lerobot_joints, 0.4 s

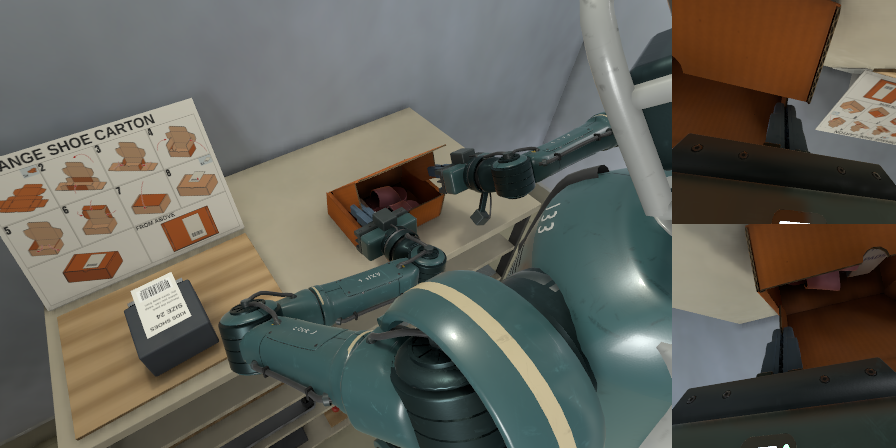R joints 69 47 -96 130 6 -83 94, 479 -143 121, 85 1 -53, 0 100 2, 2. L joints 54 25 -99 114 -29 -94 98, 483 50 102, 99 2 -17, -2 100 -1, 2. Torso joints 362. Base. Camera -15 362 696, 60 -31 -73, -50 -86 -4
{"right_j1.pos": 68.6, "right_j2.pos": 46.5, "right_j3.pos": -95.6, "right_j4.pos": 130.1, "right_j5.pos": 6.4, "right_j6.pos": -82.5, "right_j7.pos": 94.0, "right_grip.pos": 2, "left_j1.pos": 54.4, "left_j2.pos": 24.9, "left_j3.pos": -98.7, "left_j4.pos": 113.9, "left_j5.pos": -29.0, "left_j6.pos": -94.1, "left_j7.pos": 98.2, "left_grip.pos": 2, "t1.pos": 361.7, "forward.pos": 0.0, "left.pos": 0.0, "turn_left.pos": 0.0}

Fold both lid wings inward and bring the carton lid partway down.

{"right_j1.pos": 68.6, "right_j2.pos": 46.6, "right_j3.pos": -95.6, "right_j4.pos": 129.9, "right_j5.pos": 7.0, "right_j6.pos": -82.3, "right_j7.pos": 93.9, "right_grip.pos": 20, "left_j1.pos": 54.3, "left_j2.pos": 24.8, "left_j3.pos": -98.7, "left_j4.pos": 113.9, "left_j5.pos": -29.1, "left_j6.pos": -94.1, "left_j7.pos": 98.3, "left_grip.pos": 0, "t1.pos": 361.6, "forward.pos": -0.1, "left.pos": -0.2, "turn_left.pos": 0.0}
